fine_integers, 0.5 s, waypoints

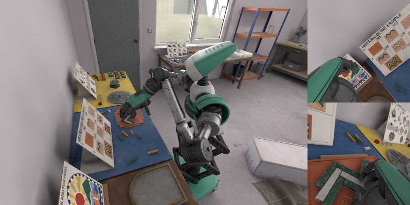R 553 -157 7, 21 13 -97, 90 -42 13, 11, tips 17 28 107, 17 66 107, 6 43 74, -10 40 66, -22 39 60. L 445 319 404, 0 0 -100, -98 -19 0, 96, tips 15 12 123, 21 -106 124, 4 -106 125, -13 -107 122, -28 -104 102. Base. Camera 383 881 837, -2 -84 -55, -100 1 3
55299,-15714,727,26200,16851,3860,1092,1697,2848,10659,1745,6554,10743,611,4325,7373,-1030,4039,6582,-2163,3873,5958,44482,31851,40374,24249,-19941,1,9600,1506,1202,12308,2108,-10567,12423,399,-10620,12530,-1252,-10690,12154,-2813,-10440,10220,0,0,0

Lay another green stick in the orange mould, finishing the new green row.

54707,-15502,723,26198,16843,3859,1028,1703,2921,10629,1734,6535,10732,653,4366,7358,-1034,4044,6576,-2132,3866,5961,44504,31832,40371,24247,-19942,-3,9600,1506,1202,12308,2108,-10567,12423,399,-10620,12530,-1252,-10690,12154,-2813,-10440,10220,4,-10,-1
